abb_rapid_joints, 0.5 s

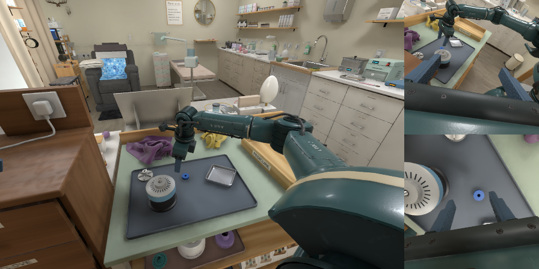R joints 72 55 -76 81 -101 76 -14, 556 -351 907, 20 7 -98, 63 -77 8, 64. L joints 57 37 -32 106 -64 75 -30, 424 52 1173, -10 -93 -35, -99 7 10, 110. Torso joints 405. Base. Camera 97 -60 1357, 64 -57 -51, -66 -75 0
T_ROB_R: MoveAbsJ [72.1,55.3,-75.8,81.2,-101.2,75.7,-14.4], vmax, fine, tool0;
T_ROB_R: g_MoveTo 63.7;
T_ROB_L: MoveAbsJ [57.4,37.1,-31.8,105.8,-63.9,75.0,-30.0], vmax, fine, tool0;
T_ROB_L: g_MoveTo 110.0;
Set_torso [405.2];
Set_base [0.0,0.0,0.0];

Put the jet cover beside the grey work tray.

T_ROB_R: MoveAbsJ [73.8,59.2,-75.9,98.7,-109.2,72.8,20.4], vmax, fine, tool0;
T_ROB_L: MoveAbsJ [57.5,37.0,-31.9,105.7,-63.9,75.0,-29.9], vmax, fine, tool0;
Set_torso [404.2];
Set_base [0.1,0.2,0.0];
